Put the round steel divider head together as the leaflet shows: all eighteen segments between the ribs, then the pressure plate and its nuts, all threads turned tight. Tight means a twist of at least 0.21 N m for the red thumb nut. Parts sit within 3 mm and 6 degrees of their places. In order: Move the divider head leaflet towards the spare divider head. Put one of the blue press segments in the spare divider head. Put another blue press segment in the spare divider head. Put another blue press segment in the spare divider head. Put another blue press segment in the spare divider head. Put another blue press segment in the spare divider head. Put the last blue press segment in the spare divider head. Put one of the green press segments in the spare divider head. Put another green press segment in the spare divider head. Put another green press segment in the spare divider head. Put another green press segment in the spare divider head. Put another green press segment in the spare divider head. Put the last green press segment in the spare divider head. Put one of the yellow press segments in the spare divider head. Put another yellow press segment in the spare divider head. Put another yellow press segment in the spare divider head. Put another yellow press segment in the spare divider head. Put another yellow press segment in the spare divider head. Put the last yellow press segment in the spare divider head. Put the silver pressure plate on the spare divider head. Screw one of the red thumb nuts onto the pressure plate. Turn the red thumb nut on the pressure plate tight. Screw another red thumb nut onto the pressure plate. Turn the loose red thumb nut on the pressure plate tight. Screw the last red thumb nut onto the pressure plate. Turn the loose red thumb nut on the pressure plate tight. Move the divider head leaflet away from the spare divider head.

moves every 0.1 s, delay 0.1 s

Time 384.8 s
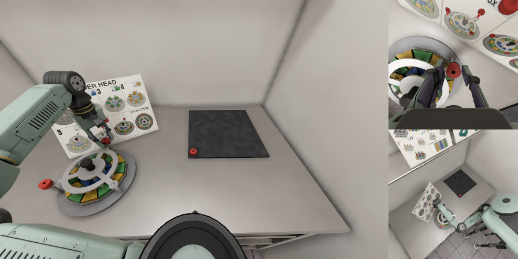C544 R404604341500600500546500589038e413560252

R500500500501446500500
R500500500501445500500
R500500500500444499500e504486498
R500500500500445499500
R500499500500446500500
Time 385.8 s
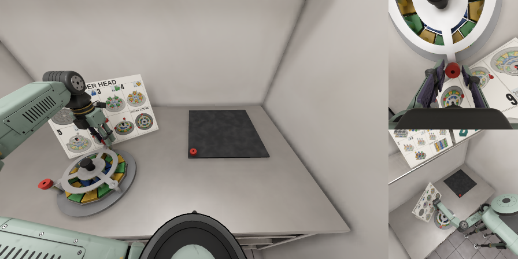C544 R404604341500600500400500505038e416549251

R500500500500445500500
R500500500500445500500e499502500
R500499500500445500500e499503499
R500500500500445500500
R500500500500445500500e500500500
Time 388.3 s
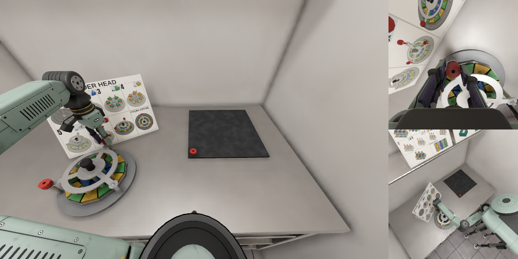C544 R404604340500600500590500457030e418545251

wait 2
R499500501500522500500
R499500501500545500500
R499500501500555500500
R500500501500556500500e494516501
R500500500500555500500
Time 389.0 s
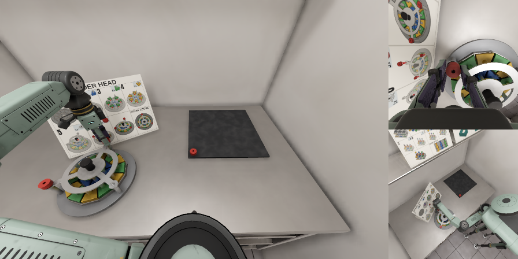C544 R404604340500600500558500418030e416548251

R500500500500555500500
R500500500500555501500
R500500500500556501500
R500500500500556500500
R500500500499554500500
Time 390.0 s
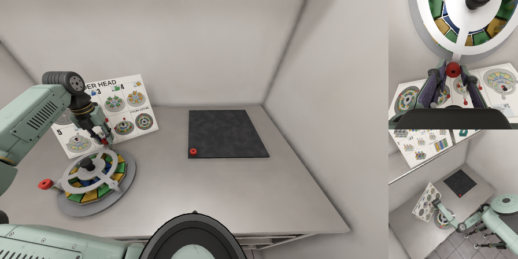C544 R405604341500600501400500492030e413561252

R499499499500554501500
R499499499500554501500
R499499499500555501500
R499499499500556501500e500500500
R499499499500556501500e502490498
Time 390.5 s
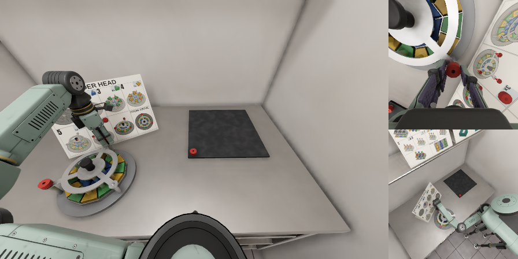C544 R405604341501600500431500572030e412561252

R498499500500554501500
R498499500501554501500
R498499500501554501500
R498499500501554501500e501495497
R498499500501555501500e502490496
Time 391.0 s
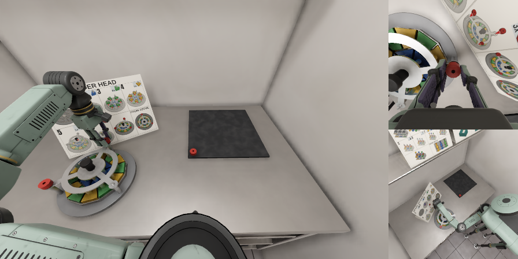C544 R405604340500600500523500597030e412561253

R498499500501553501500
R498499500500541500500
R499499501500525500510
R499499501501512500508
hold
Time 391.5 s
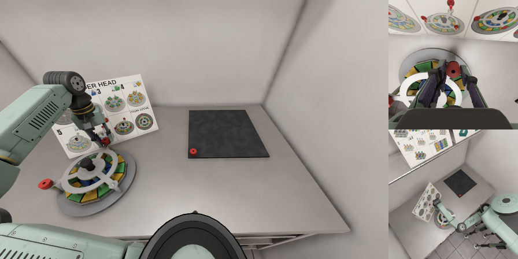C544 R405604340500600500586500551030e413560252

hold
R500500500
hold
hold
R500500500500478500500
R500500500500456500500
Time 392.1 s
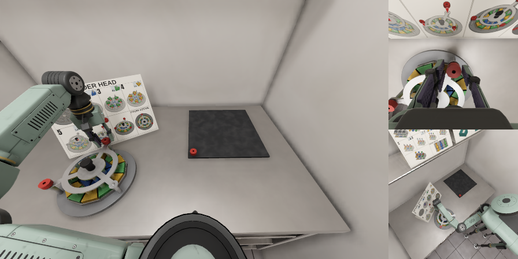C544 R404604341500600501587500550038e413561252

R500500500500446500500
R500500500500445500500
R500500500500445500500
R500500500500445500500
R500500500500446500500
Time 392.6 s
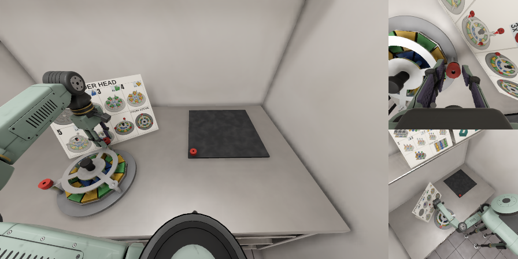C544 R404604341500600500507500600038e414557252

R500499500500446499500
R500500500501445500500
R500500500500445500500
R500500499500445500500
R500499500500446500500
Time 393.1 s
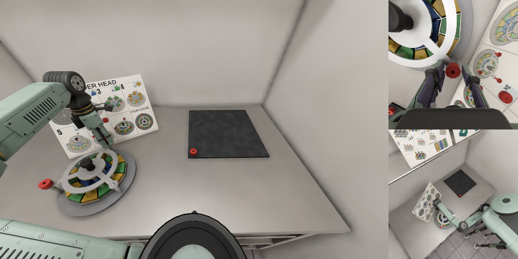C544 R404604341500600500414500551038e416550251

R500500500500446500500e501498499
R500500501501445500500
R500500500501445500500e500499499
R500499499500446500500e499502500
R500500499500446499500
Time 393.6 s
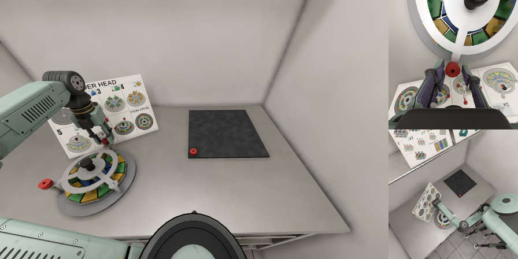C544 R404604341500600500407500464038e416549251

R500501501500445500500e501497500
R500500500500446500500e499503500
R500500500500445500500
R500500500500445500500e501498500
R500499500500446500500e499503500
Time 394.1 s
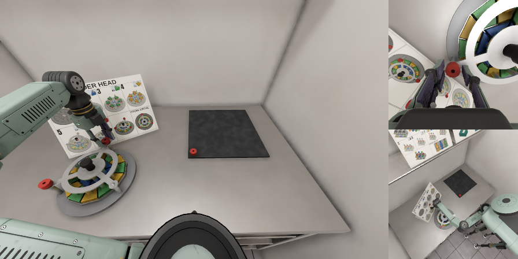C544 R404604341500600500479500402038e416549251

R500501500500445500500
R500500500500446500500e501497500
R501499500500445500500e499502500
R500500500500448500500
R499501500500459500500
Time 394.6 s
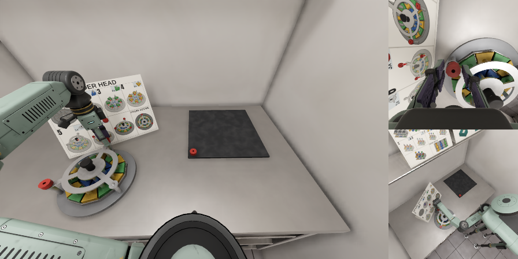C544 R404604341500600500577500436038e416549251

R500500500501473500500
R500500500501487500500
R500500500500496500500
hold
R500500500500500500486
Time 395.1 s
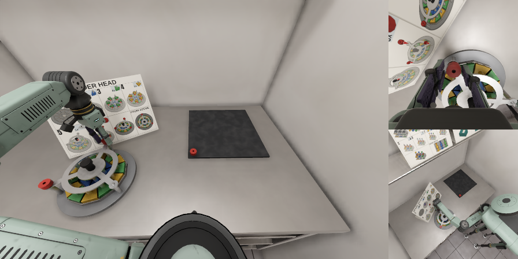C544 R404604341500600500590500457038e417547251

hold
hold
hold
hold
hold
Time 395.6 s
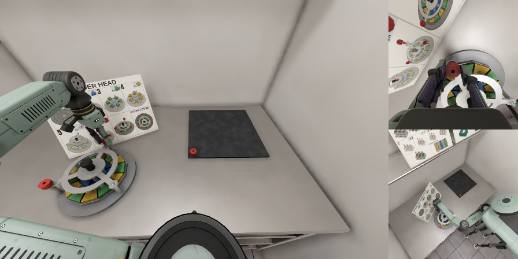C544 R405604340500600500590500457030e417547251

R499500501500500500492
hold
hold
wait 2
R499500501500523500500
R499500501500545500500
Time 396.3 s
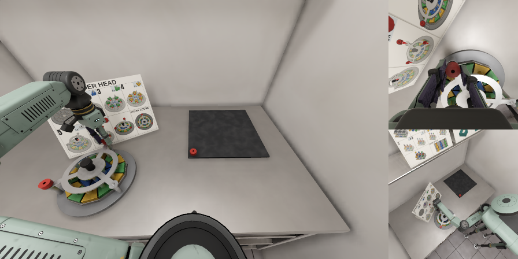C544 R405604340500600500590500457030e417547251

R499500501500555500500
R499499501500555500500e495515501
R499499501500556500500
R499499501500555500500
R499499501500556500500
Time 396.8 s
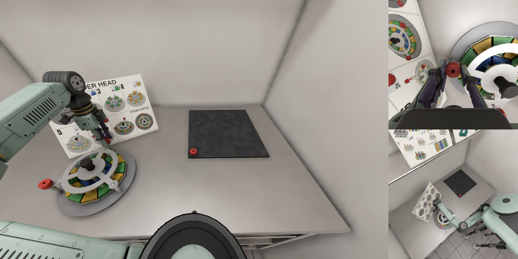C544 R405604340500600500522500402030e415553251

R500499501500557500500
R500499500500556500500
R500499500500554500500
R500499500500555500500
R500499500500554500500
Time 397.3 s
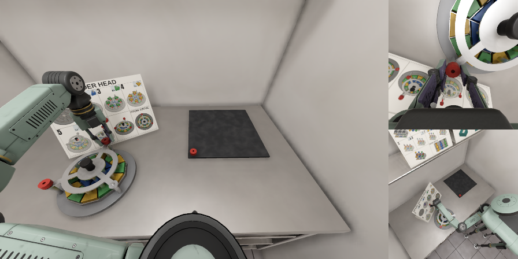C544 R404604340500600500429500430030e413558252

R500499500500555500500
R500499500500555501500e501496499
R500499499500555501500
R500499499500555501500
R499499499500554500500
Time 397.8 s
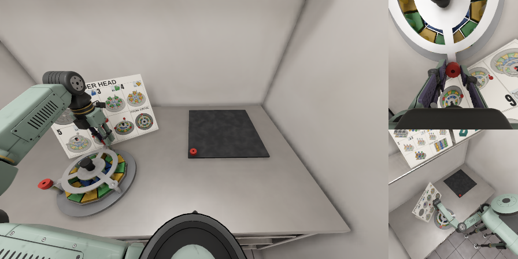C544 R404604341500600500403500522030e413559252

R499499499500554500500e500498500
R499499499500556501500e502490498
R499499499500555501500
R499499499500554501500
R499499499500555501500
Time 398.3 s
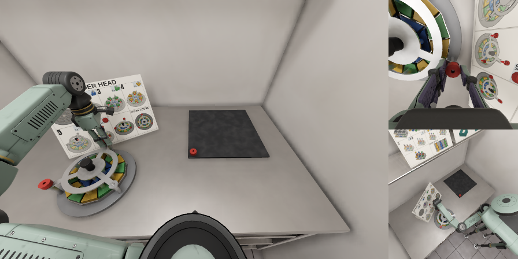C544 R405604341500600500466500594030e413559252

R499499499500554501500e501495499
R498499499500554501500
R498499499500554501500
R498499500500551501500
R498499500500541501500
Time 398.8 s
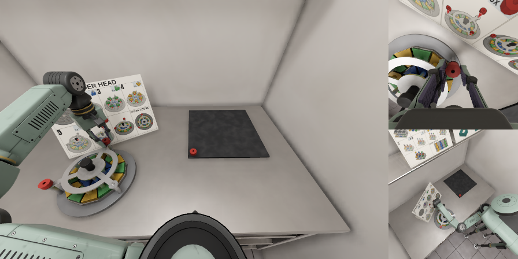C544 R405604341500600500561500580030e413561252

R498499500500527501510
R498499500500513501508
R499499500
hold
hold
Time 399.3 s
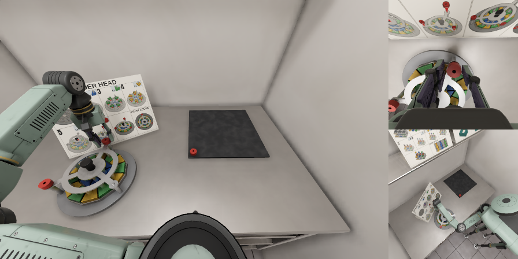C544 R404604341500600500589500546038e412562253

hold
R500500500500479500500
R500500500501457500500e502490496
R500500500501448500500
R500500499500448499500
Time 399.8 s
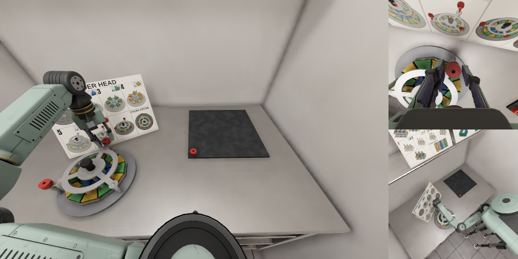C544 R404604341499600500563500577038e413559252

R500500500500448499500
R500500500500447500500
R500500500500447500500
R500500500500446500500
R500499500500447500500
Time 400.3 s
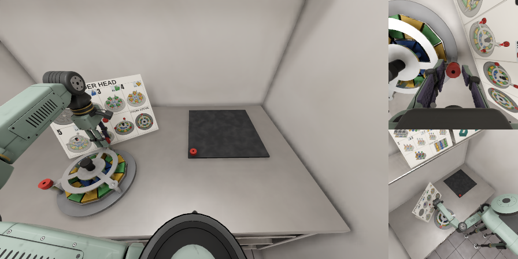C544 R404604341500600500483500598038e414556252

R500500500501447500500
R500500500501446500500
R500500500500448500500
R500499500500448500500
R500500500500447500500e501497500
